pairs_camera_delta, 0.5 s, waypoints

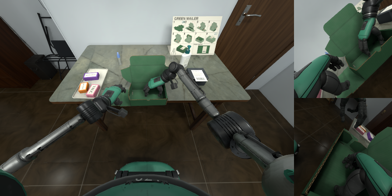R 42 -21 652, 0 61 79, -100 -2 2, 65, tips 15 11 124, 21 96 126, 5 86 124, -12 89 121, -27 92 108. L -138 4 545, 7 28 96, -20 94 -26, 48, tips 17 -28 124, 21 -91 125, 4 -91 125, -12 -91 122, -15 -27 82. Base. Head 0 45. Camera 1282, 0 -61 -79

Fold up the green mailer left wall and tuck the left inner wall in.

R: position x=+3 y=+7 z=+7 rotation rx=-0.6 ry=+0.1 rz=-0.1 grip=+7 thumb thumb_x=+0 thumb_y=-5 thumb_z=+0 index index_x=+0 index_y=+0 index_z=+0 middle middle_x=-1 middle_y=+3 middle_z=+1 ring ring_x=+0 ring_y=+0 ring_z=+0 little little_x=+0 little_y=+0 little_z=+0 | L: position x=-48 y=+37 z=+30 rotation rx=+22.8 ry=-14.4 rz=-18.2 thumb thumb_x=+0 thumb_y=+0 thumb_z=+0 index index_x=+0 index_y=+0 index_z=+0 middle middle_x=+0 middle_y=+0 middle_z=+0 ring ring_x=+0 ring_y=+1 ring_z=+0 little little_x=+0 little_y=+0 little_z=-8 | base forward=+0 left=+0 turn_left=+0.0
